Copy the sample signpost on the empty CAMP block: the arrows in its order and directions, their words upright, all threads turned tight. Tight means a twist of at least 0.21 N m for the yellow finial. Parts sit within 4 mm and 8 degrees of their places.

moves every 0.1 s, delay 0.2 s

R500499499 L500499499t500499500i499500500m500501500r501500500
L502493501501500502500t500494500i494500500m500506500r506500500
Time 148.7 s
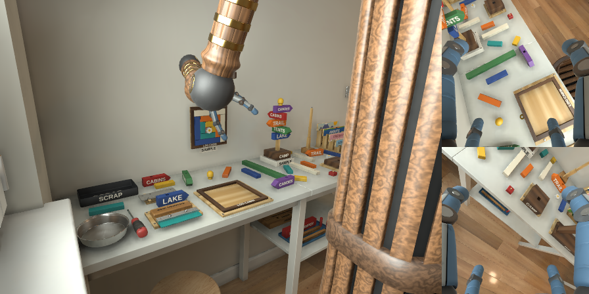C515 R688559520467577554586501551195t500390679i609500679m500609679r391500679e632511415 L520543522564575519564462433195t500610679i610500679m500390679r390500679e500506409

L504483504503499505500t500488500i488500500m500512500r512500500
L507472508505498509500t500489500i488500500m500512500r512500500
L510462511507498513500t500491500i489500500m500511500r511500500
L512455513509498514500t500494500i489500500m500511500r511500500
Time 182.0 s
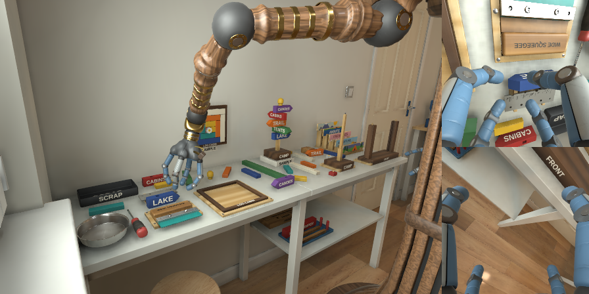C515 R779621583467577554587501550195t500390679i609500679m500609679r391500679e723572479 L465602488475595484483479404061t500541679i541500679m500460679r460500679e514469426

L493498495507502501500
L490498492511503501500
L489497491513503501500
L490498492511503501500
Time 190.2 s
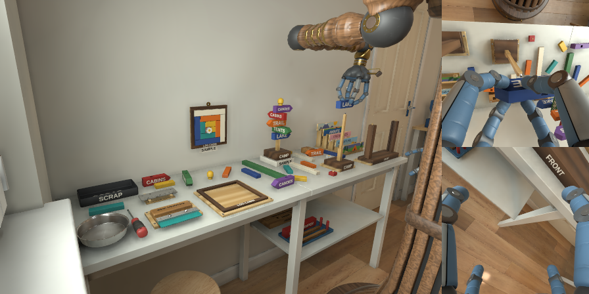C515 R780621583467577554587501550195t500390679i609500679m500609679r391500679e722573478 L674530596481598490482487402034t500527678i528501677m498473677r471499677e592458559

hold
hold
L499499498
L498499497
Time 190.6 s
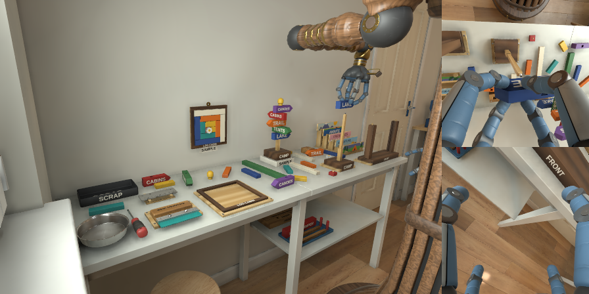C515 R779621583467577554587501550195t500390679i609500679m500609679r391500679e722572479 L674530595481598491482487402034t500527678i528501677m498473677r471499677e592458559

hold
hold
hold
L508504502501500502500
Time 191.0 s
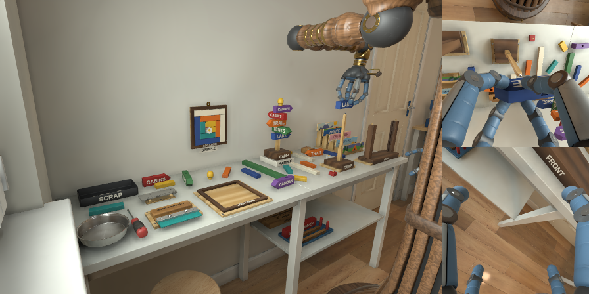C515 R780621583467577554587501550195t500390679i609500679m500609679r391500679e722572479 L673530595481598491482488402034t500527678i528501677m498473677r471499677e591458559

L515509505501500503500
L516511506501500503500
L512511504502500502500
L506510501
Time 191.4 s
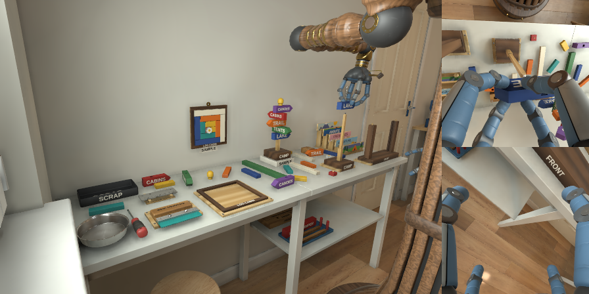C515 R779621583467577554587501550195t500390679i609500679m500609679r391500679e722572479 L677532597479597491483488402034t500527678i528501677m498473677r471499677e596459560

L501509499
L498509499e501502500
L499510499
L500514499
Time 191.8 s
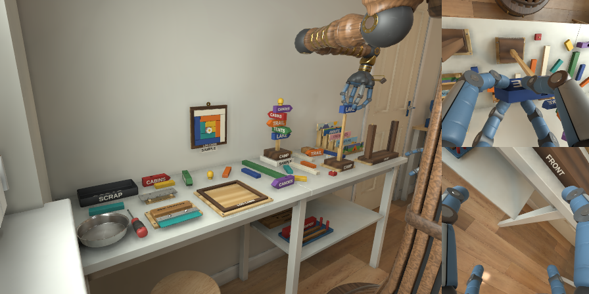C515 R780621583467577554587501550195t500390679i609500679m500609679r391500679e722572478 L680537598477597493483489402034t500527678i528501677m498473677r471499677e601461561

L500519498
L499527498
L499532498e503517500
L499534499e504516500
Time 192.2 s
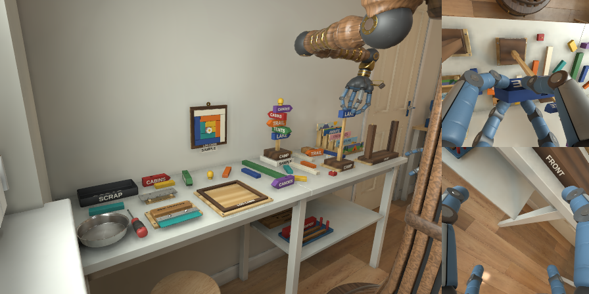C515 R780621583467577554587501550195t500390679i609500679m500609679r391500679e722573479 L680544598477597493483489402034t500527678i528501677m498473677r471499677e601464561

L499534498
L500534498
L500534498
L500534499e507519499
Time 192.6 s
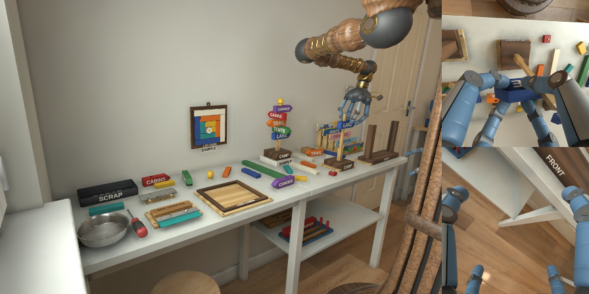C515 R779621583467577554587501550195t500390679i609500679m500609679r391500679e722573479 L680561598477597493483489402034t500527678i528501677m498473677r471499677e603475561

L499534499e505517498
L499533499e505516498
L499530499
L499522498
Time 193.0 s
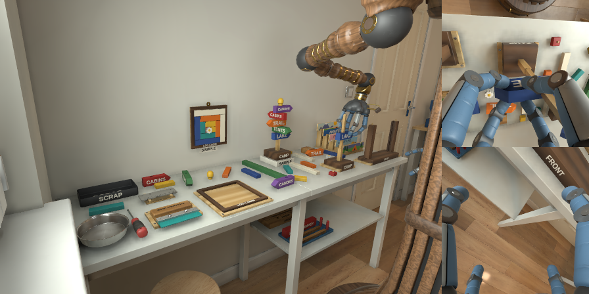C515 R780621583467577554587501550195t500390679i609500679m500609679r391500679e722573479 L680577598477597493483488402034t500527678i528501677m498473677r471499677e605483560

L499513498
L500505499
L500501499
hold
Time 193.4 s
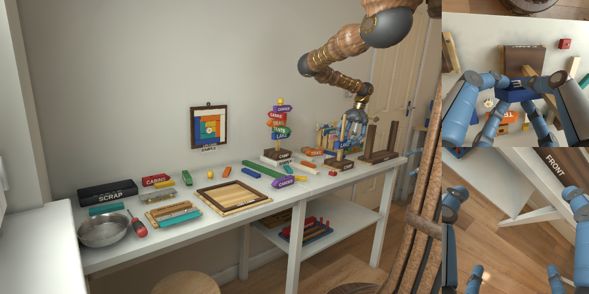C515 R779621583467577554587501550195t500390679i609500679m500609679r391500679e722573479 L680585598477597493483489402034t500527678i528501677m498473677r471499677e606486559

hold
Lt500497499i497496499m504503499r503504499
Lt500501500i499500500m500501500r501500500
Li501500500m500499500r499500500
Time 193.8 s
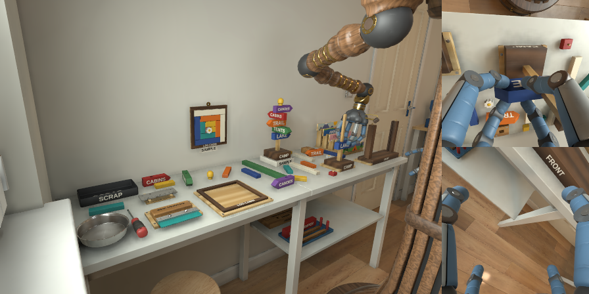C515 R780621583467577554587501550195t500390679i609500679m500609679r391500679e722573479 L680586598477597493483489402035t500527678i528501677m498473678r471499677e606487559

Lt500502500i502500500m500498500r498501500
Lt500502500i503499500m501497500r498501500
Lt500503500i503499500m501497500r497501500
Lt500510500i510499500m501490500r490501500
Lt500515500i515499501m501485501r485501501
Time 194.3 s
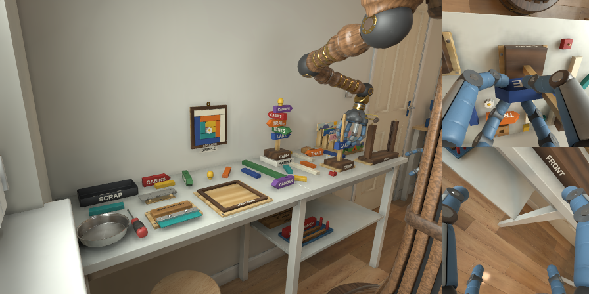C515 R779621583467577554587501550195t500390679i609500679m500609679r391500679e722573479 L680586598477597493483489402040t500530678i530502677m498471678r469498678e606487559

Li512499501m501487501r488501501
Lr493501501
Lm501496500
hold
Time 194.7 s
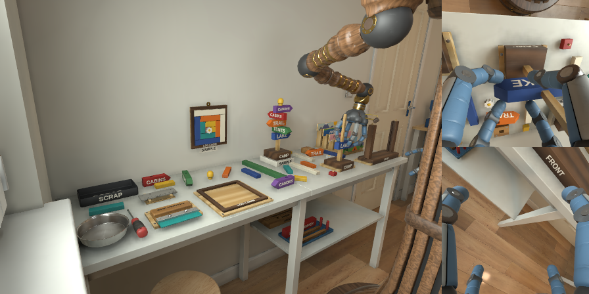C515 R779621583467577554587501550195t500390679i609500679m500609679r391500679e722573479 L680586598477597493483489402066t500544678i543500678m499458679r457499678e606487559

L501493499
L505483502
L509471503
L513459502e511478506
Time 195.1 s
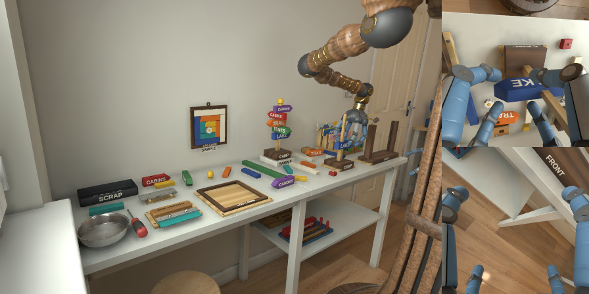C515 R779621583467577554587501550195t500390679i609500679m500609679r391500679e722573479 L680585599477597493483489402072t500546678i545500678m500454679r455500679e606486560

L515450499e510472506
L516447496e510472505
L516447493e510473504
L516446492e510473503
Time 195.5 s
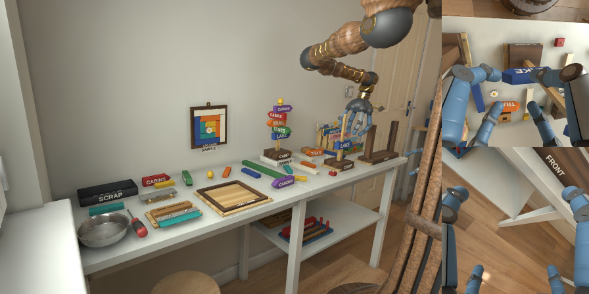C515 R780621583467577554587501550195t500390679i609500679m500609679r391500679e722573479 L686565600477597493483489402072t500546678i545500678m500454679r455500679e610474562

L509449491500501500500
L499452489502501499500
L482462486505501497500
L461477483507502495500e447484490
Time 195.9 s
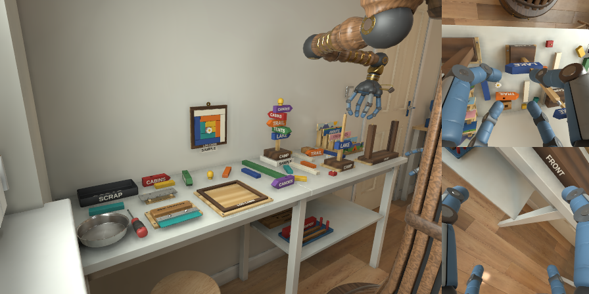C515 R780621583467577554587501550195t500390679i609500679m500609679r391500679e722573479 L692543596478597494482490402072t500546678i545500678m500454679r455500679e609463562

L448487482509503495500e432489483
L444490482509503494500e429494477
L445492482508502494500e431495472
L446494482508502496500
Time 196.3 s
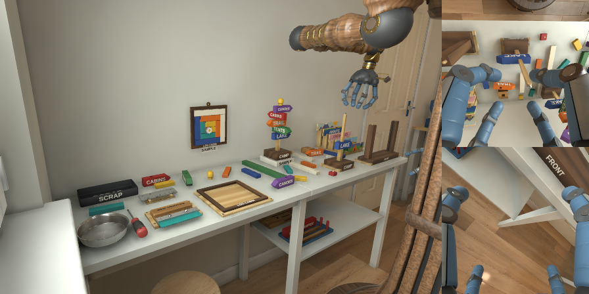C515 R779621583467577554586501550195t500390679i609500679m500609679r391500679e722573478 L675533590485599508478504403072t500546678i545500678m500454679r455500679e582458555

L447498482507502497500
L447502482506502498500e442504461
L446505482505502498500e446501457
L447507482504502499500
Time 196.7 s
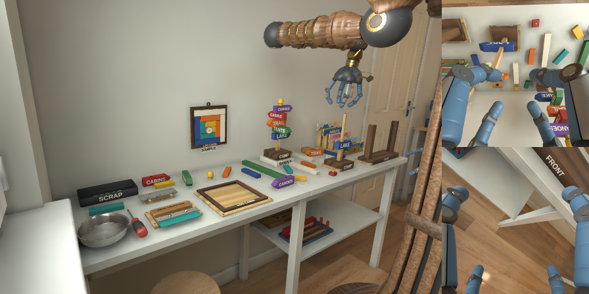C515 R779621583467577555587501550195t500390679i609500679m500609679r391500679e722572479 L655531584492598519475516404072t500546678i545500678m500454679r455500679e560457544

L447509483504502500500
L447511483503502500500e457506449
L448512483502502500500e461505447
L449513483502501500500e465506445
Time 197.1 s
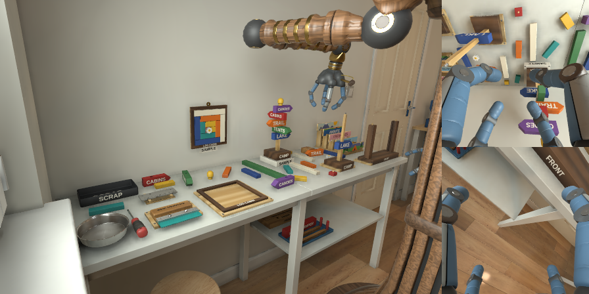C515 R779621583467577554586501550195t500390679i609500679m500609679r391500679e722573479 L629535577495596527472525407072t500546678i545500678m500454679r455500679e533460518

Re500499499 L449514483503501501500e469506443
L449516483502502501500e472507441
L450515484502502501500e476504441
L450515484502501501500e482502443
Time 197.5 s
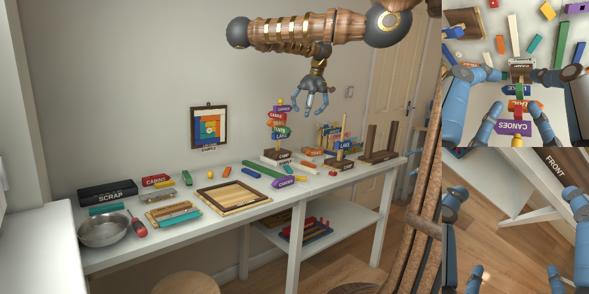C515 R779621583467577555587501550195t500390679i609500679m500609679r391500679e723573479 L609540570495595531470528409072t500546678i545500678m500454679r455500679e521462499

Re500500500 L450516484502501502500e486503443
L450517484e489502444
L451517484501501502500
L451517484501501502500
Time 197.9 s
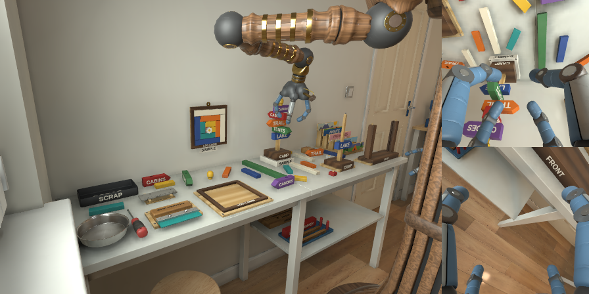C515 R779621583467577555587501550195t500390679i609500679m500609679r391500679e723573479 L583548563495594534467531411072t500546678i545500678m500454679r455500679e512464466

L451518484501501502500e498501451
L451518484501502502500e501499457
L452518485501502502500e502499460
L452518485501501502500e503499464
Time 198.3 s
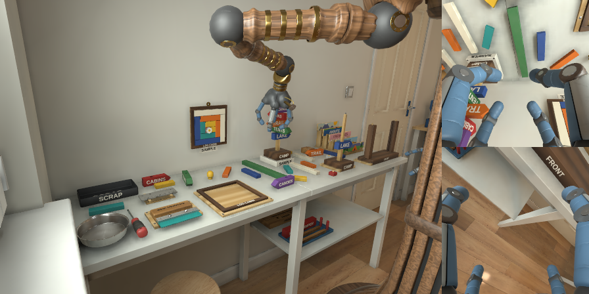C515 R779620583467577555587501550195t500390679i609500679m500609679r391500679e723573479 L564556557494593536465531412072t500546678i545500678m500454679r455500679e511464449

L452518484501501502500e504498468
Re500502500 L452519484501501502500e504500472
L452518485501501502500e505502477
L452518485501501502500e504499479
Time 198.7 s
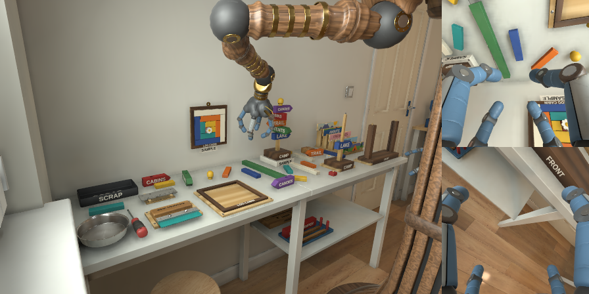C515 R779621583467577554587501550195t500390679i609500679m500609679r391500679e723574479 L539565550492592537461532413072t500546678i545500678m500454679r455500679e513464430

L452518484501501503500
L452518484
L452518485501501502500
L452519485501501502500e502502492
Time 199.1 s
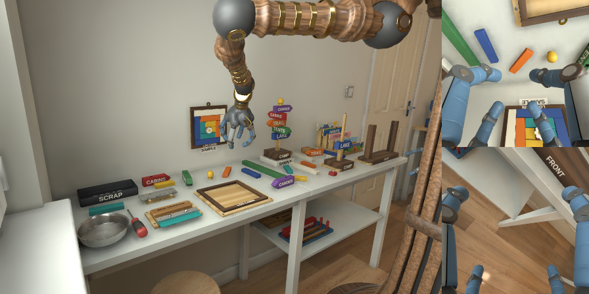C515 R779621583467577554587501550195t500390679i609500679m500609679r391500679e723573479 L520573544491592539459532415072t500546678i545500678m500454679r455500679e514464423

L452518484501501503500e501501497
L452518484501501503500e501505497
L452518484501501502500
L452518485500501502500
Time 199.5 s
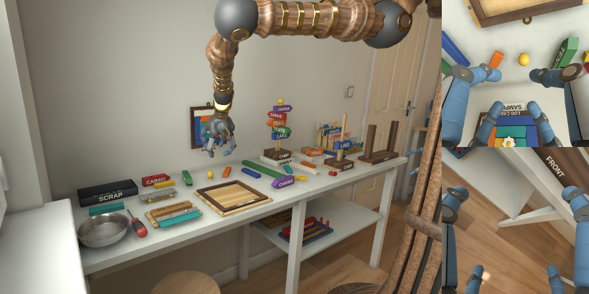C515 R779620583467577555587501550195t500390679i609500679m500609679r391500679e723573479 L498581538489591540456532416072t500546678i545500678m500454679r455500679e515465420

L454520486500501503500
L460526489
L471527493501500502500e500525508
L486524498e500519509
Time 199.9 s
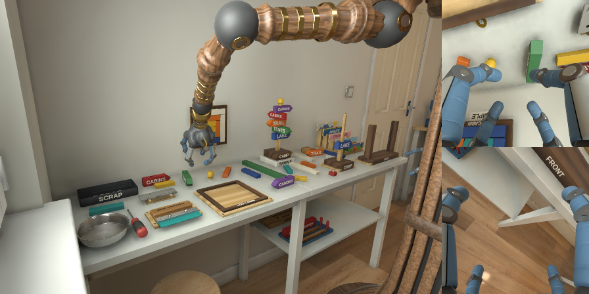C515 R779621583467577555587501550195t500390679i609500679m500609679r391500679e723573479 L474592531487590541454531417072t500546678i545500678m500454679r455500679e516474420

L496515500
L501505501
hold
hold
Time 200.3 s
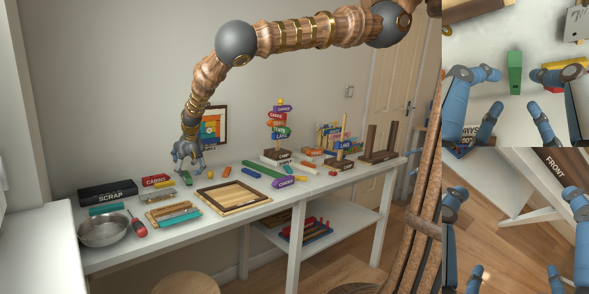C515 R779621583467577554587501550195t500390679i609500679m500609679r391500679e723573479 L467601530487590542453531417072t500546678i545500678m500454679r455500679e516480423

hold
hold
hold
L502498501
hold
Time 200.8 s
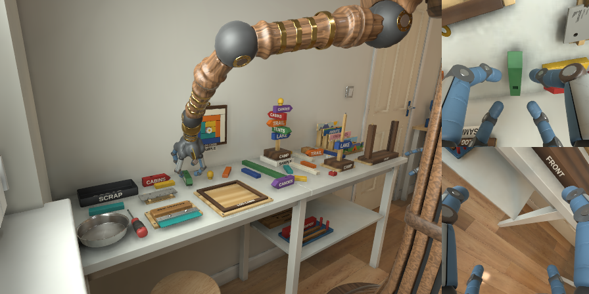C515 R779621583467577555587501550195t500390679i609500679m500609679r391500679e723573479 L468601530486590542453531417072t500546678i545500678m500454679r455500679e516479423

hold
L502498500
hold
L501500499t500499500i498500500m500503500r502500500
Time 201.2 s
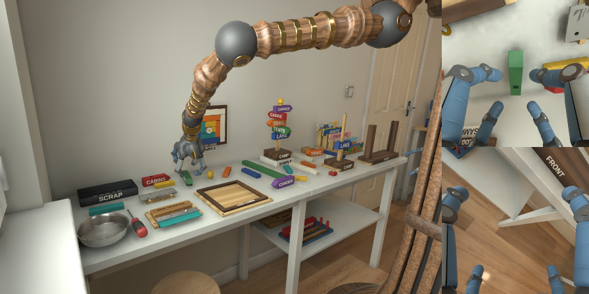C515 R779621583467577554587501550195t500390679i609500679m500609679r391500679e723573479 L468601530486590542453531417072t500546678i545500678m500454679r455500679e516479423

L501508498t500496500i496500500m500505500r505500500
L502516498
L501520500t500496500i496500500m500505500r505500500
L500520502t500496500i496500500
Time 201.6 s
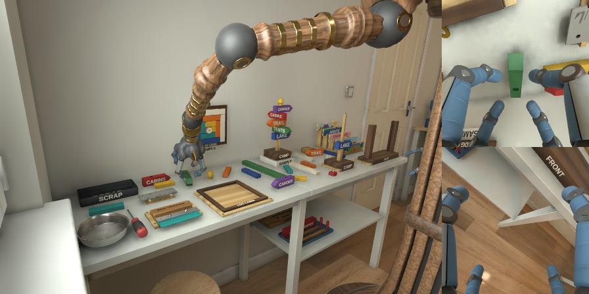C515 R779621583467577554587501550195t500390679i609500679m500609679r391500679e723573479 L468605530486590542453531417065t500543678i542500678m500458679r458500679e516482424

L500516502t500499500i498500499m500503499r503500499e500512510
L501511502t500496499i493500498m500507498r508500498
L501504501t500501500i500500501m500501500r501500500
Lt500498499i496500499m500504499r504500499
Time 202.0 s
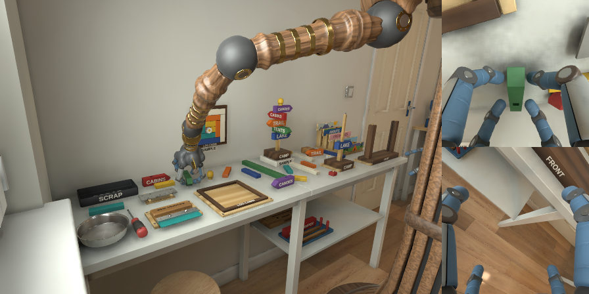C515 R779621583467577554587501550195t500390679i609500679m500609679r391500679e723573479 L467613531486590542453531417057t500540678i538500678m500462678r463500678e516488427

Lt500495499i493500498m500507498r506500498
L501499499t500493499i491500497m500509497r508500497
Lt500502502i502500502m500498502r498500502
Lt500499502i501500503r495500503
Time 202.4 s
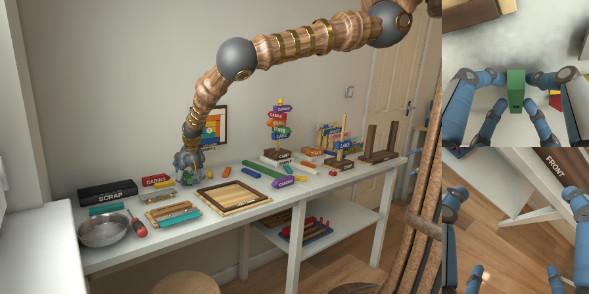C515 R779621583467577555587501550195t500390679i609500679m500609679r391500679e723573479 L467613531486590542453531417048t500536677i533500677m500468677r468500677e516488427

Lt500498501i500500502
Li497500501
Lt500495500i495500500
Lt500496500i495500500m500499500r499500500
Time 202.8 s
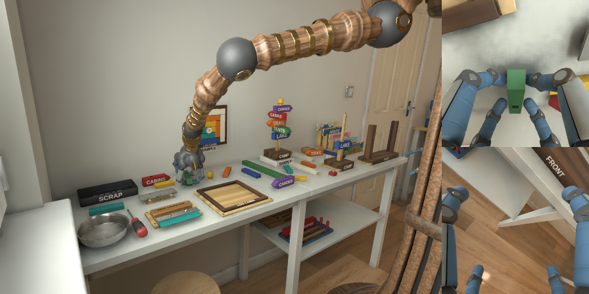C515 R779621583467577554587501550195t500390679i609500679m500609679r391500679e723573479 L467613531486590542453531417049t500533679i532500679m500465679r464500679e516488427

Lt500496500i494500500
Lt500499499i496501498m500504498r505500498
Lt500496498i492501496m500509497r509500497
Lt500494496i489502494m500512495r512500495
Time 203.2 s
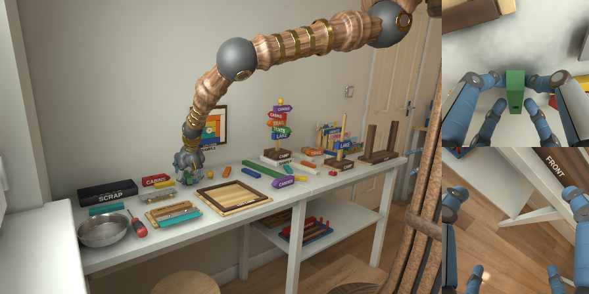C515 R779621583467577554587501550195t500390679i609500679m500609679r391500679e723573479 L467613531486590542453531417046t500530679i529499680m500465679r465500679e516488427

L501497500i491502495m500509497r509500497
L502487500t500494497i490503495r506499498
L503475500i491505496
L508464501r504497498e496473493
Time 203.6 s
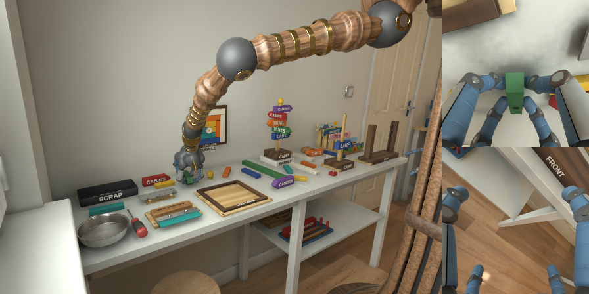C515 R779621583468577554587501550195t500390679i609500679m500609679r391500679e723573479 L468611531486590542453531417037t500528677i527497678m501472676r471502677e516487426

L519458505i491506496
L533463509500499500500
L544473513i491507496
L550480515500499500500
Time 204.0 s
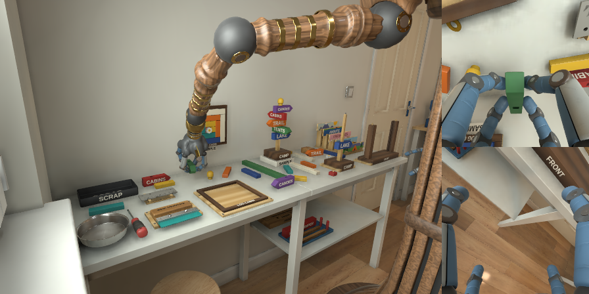C515 R779621583467577555587501550195t500390679i609500679m500609679r391500679e723573479 L473597533485590542453531417036t500528677i527498678m501472676r471502676e515477423

L551481515500498500500e500495499
L551481515i491508496m497504499r504496499
L551481515500499499500
L551482515500498499500
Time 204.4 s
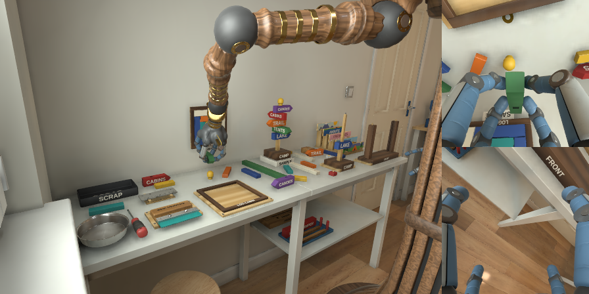C515 R779620583468577555587501550195t500390679i609500679m500609679r391500679e723573479 L494588539484590541456531416036t500529677i527498678m502473676r471502676e515472421

L551482515500498500500
L551481515500499500500e497505512
L551481515500499500500e496504516
L551481515500498500500e496506520
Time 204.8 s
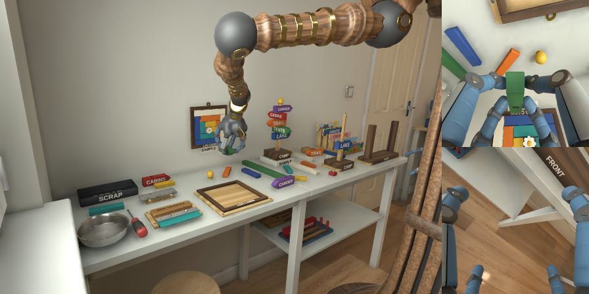C515 R779621583468577554587501550195t500390679i609500679m500609679r391500679e723573479 L519580547483590540458531414036t500529677i527498678m502473677r471501677e515475424

L551482515
L550482515500498500500
L551482515
L551481516500499499500e497508537
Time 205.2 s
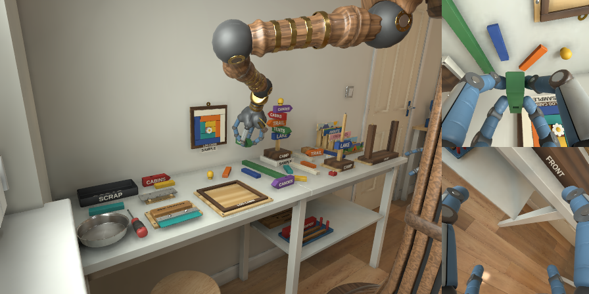C515 R779621583468577554587501550195t500390679i609500679m500609679r391500679e723573479 L538573553482590540460530413036t500529677i527498678m502473677r471501677e513477431

L551481515500498499500t501495498r504495498e498507542
L551481515500498500500t501495498m496505497e500508547
L551482515e502507550
L551481515500499500500e505508553
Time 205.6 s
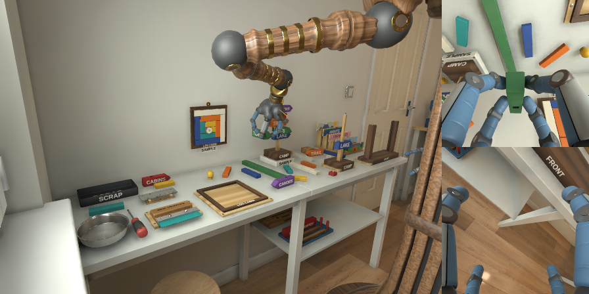C515 R779621583468577554587501550195t500390679i609500679m500609679r391500679e723573479 L560565559482590539463531412037t500529678i527499678m502473677r471501677e512481447

L551481515500498500500e508507557
L551482514500498500500e513507560
L551482515e517506561
L551481515501498500500e520504561
